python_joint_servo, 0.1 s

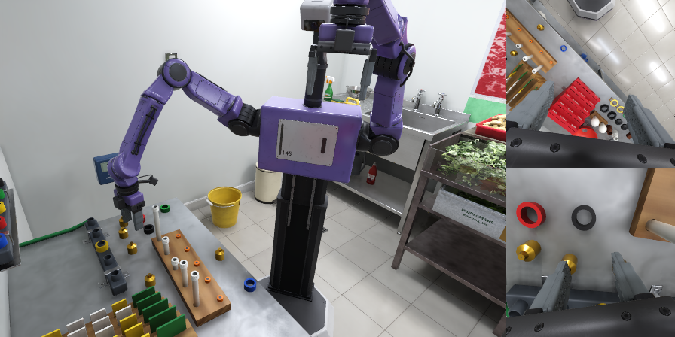R joints 148 41 -22 100 -22 -43 17, 416 -518 73, 0 0 -100, 35 94 0, 56. L joints 159 -5 30 45 57 -152 90, 459 73 581, 0 0 -100, 0 100 0, 94. Torso joints 812. Base. Camera 1106 76 704, -87 -23 -44, -28 96 4
right.servo_j([2.589, 0.714, -0.376, 1.750, -0.381, -0.749, 0.290])
right.gripper.move(0.056)
left.servo_j([2.775, -0.096, 0.518, 0.780, 0.997, -2.650, 1.578])
left.gripper.move(0.094)
torso.move(0.812)
base.move(0.000, 0.000, 0.000)

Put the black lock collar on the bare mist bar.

right.servo_j([2.649, 0.687, -0.482, 1.922, -0.449, -0.600, 0.267])
left.servo_j([2.771, -0.098, 0.518, 0.775, 0.998, -2.653, 1.580])
